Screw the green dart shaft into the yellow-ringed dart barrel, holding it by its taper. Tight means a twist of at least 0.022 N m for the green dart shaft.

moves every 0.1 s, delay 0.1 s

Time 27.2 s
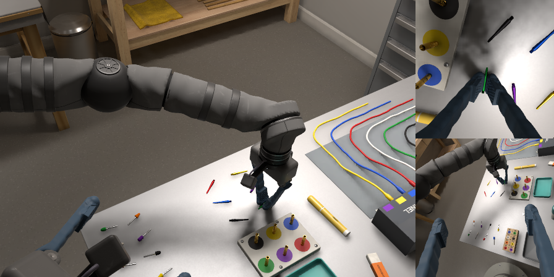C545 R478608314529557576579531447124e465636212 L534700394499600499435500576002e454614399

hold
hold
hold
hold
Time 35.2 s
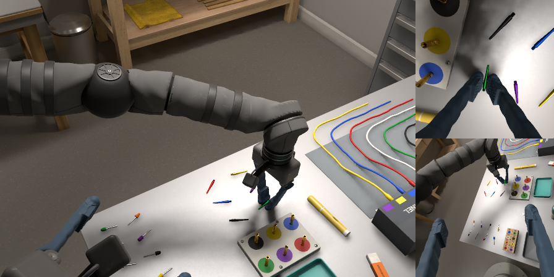C545 R478608314529557576579531447124e465636212 L535700395499600499437500577006e455615395

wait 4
L500503500500500500497
hold
hold
L500503500500500501507
hold
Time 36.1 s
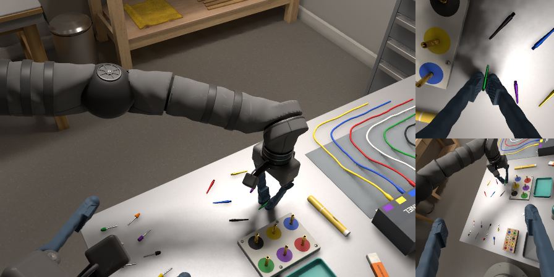C545 R478608314529557576579531447124e465636212 L536699394499600499437500577000e455615394

hold
hold
hold
hold
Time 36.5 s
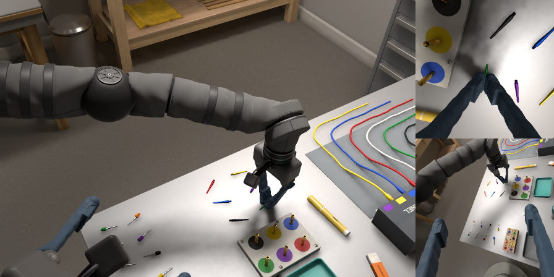C545 R478608314529557576579531447124e465636212 L536699394499600499437500577000e455615392

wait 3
L499501500
L499499499
L499498499
hold
hold
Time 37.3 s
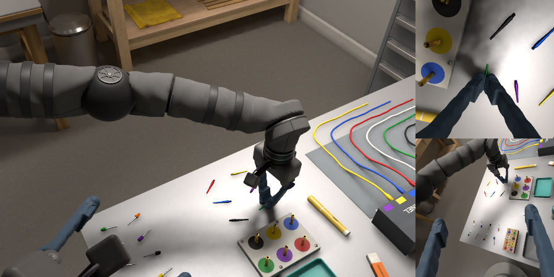C545 R478608314529557576579531447124e465636212 L535699394498600499437499577003e455615393

hold
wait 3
L499501499500499500500
L499501499500498499500
L499503499
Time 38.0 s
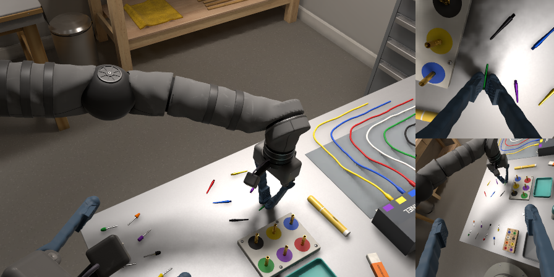C545 R478608314529557576579531447124e465636212 L535699394498600499436499577003e455614394

L499504500
L499505499
L500506500500499500500
hold
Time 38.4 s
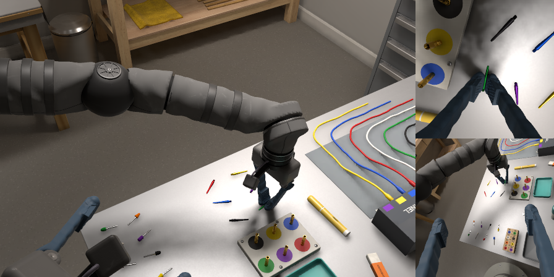C545 R478608314529557576579531447124e465636212 L535699394499600499435500576002e455615396

hold
hold
hold
L499501500500500500504
L499498500
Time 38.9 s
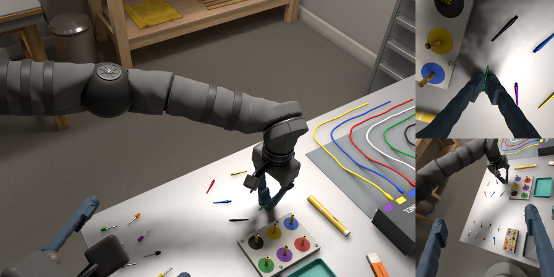C545 R478608314529557576579531447124e465636212 L535699394499600499435500576002e455615395

L499497500
hold
L500498500
hold
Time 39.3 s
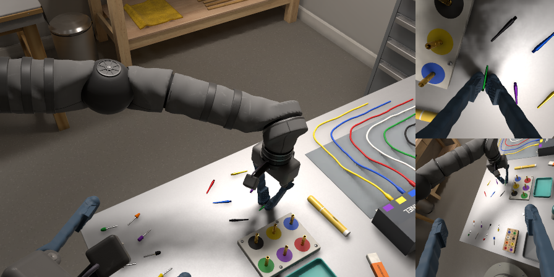C545 R478608314529557576579531447124e465636212 L535699394499600499435500576010e454614397

hold
hold
hold
hold
L500500500500500500497
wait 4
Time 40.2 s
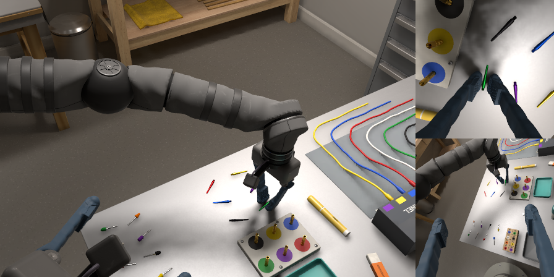C545 R478608314529557576579531447124e465636212 L535699394499600499435500576006e454614397

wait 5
L500501500
L500502499499501501500
L500504499
L500505499
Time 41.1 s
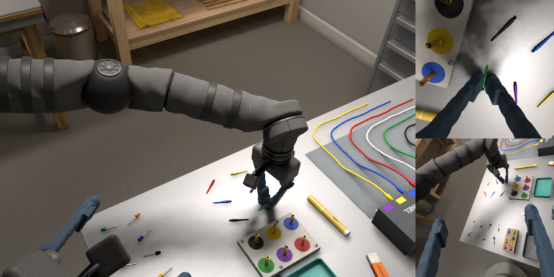C545 R478608314529557576579531447124e465636212 L535699394498600499435500576004e455614395

L500504500500500500500
L500503500
hold
hold
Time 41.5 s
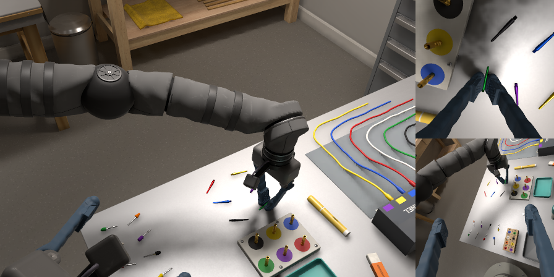C545 R478608314529557576579531447124e465636212 L535700394498600499435500576003e455615394

L500500500
L500497500
L500492500
L500487500
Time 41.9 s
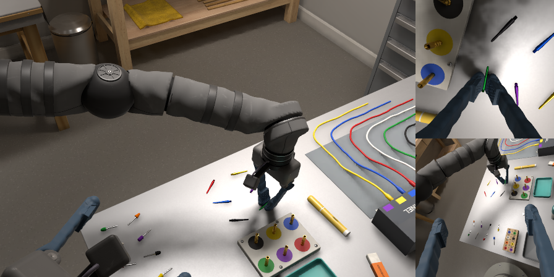C545 R478608314529557576579531447124e465636212 L535699394498600499435500576002e455614395

L501483500498497499500
L501480500496493498500
L501480499494492497500
hold
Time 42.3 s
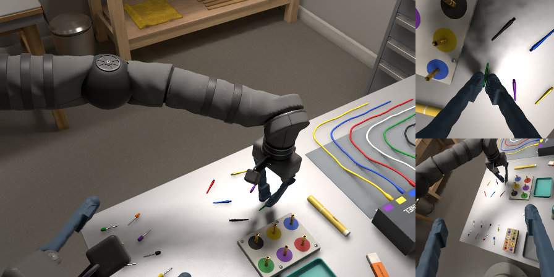C545 R478608314529557577579531447124e465636212 L535693394500600496431503572004e453611402

L500492499
L500497500499498500500
hold
hold
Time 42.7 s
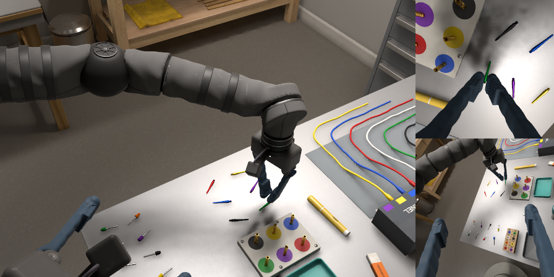C545 R478608314529557577579531447124e465636212 L535691393502600493429506570004e453610404

L500500500500500500500
hold
hold
L499504500502503501500
L498509500504506502500
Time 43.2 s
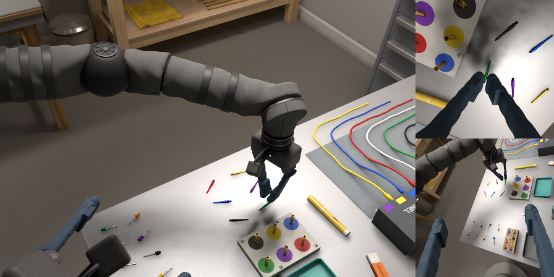C545 R478608314529557576579531447124e465636212 L535691394501600494429505571004e453610404

L498514500505507502500
L499516500504507502500
L499516500
L500514500
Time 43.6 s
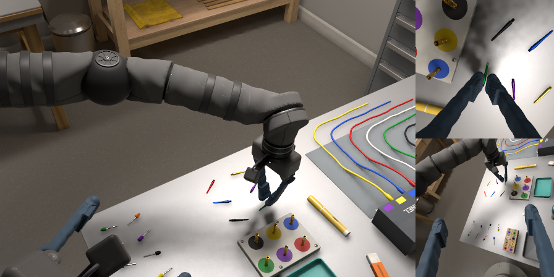C545 R478608314529557576578531446124e465636212 L535696394499600498435501576004e454612399

L500510500
L500508500501500500500
L500507499
L500506500
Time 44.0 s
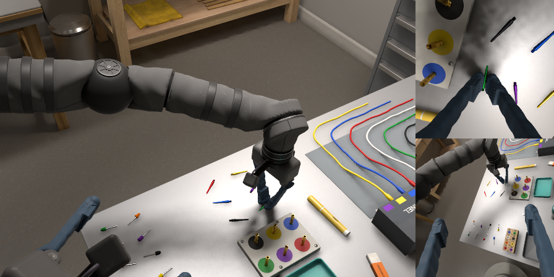C545 R478608314529557576579531447124e465636212 L535699393498600499435500576004e454614396

L500505500
hold
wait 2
L498503500500493499500
L495503500501486499500
